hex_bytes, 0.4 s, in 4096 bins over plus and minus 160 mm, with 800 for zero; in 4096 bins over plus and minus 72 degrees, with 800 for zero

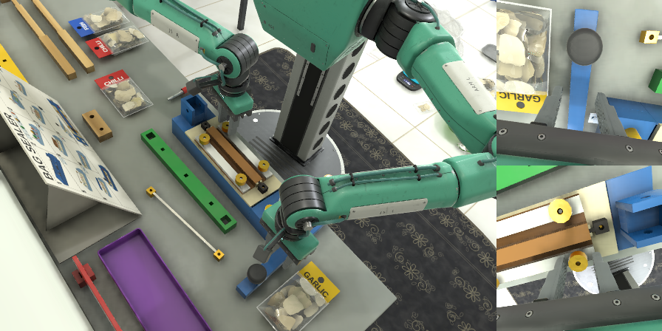R 49 760 681, 0 100 0, -54 0 84, 36. L 169 794 366, 0 100 1, -63 0 78, 45. Base. Camera 854, 11 80 59, 99 -13 0

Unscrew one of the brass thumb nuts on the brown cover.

7FA8028048037FBDABAC380080080080080080096A800800800
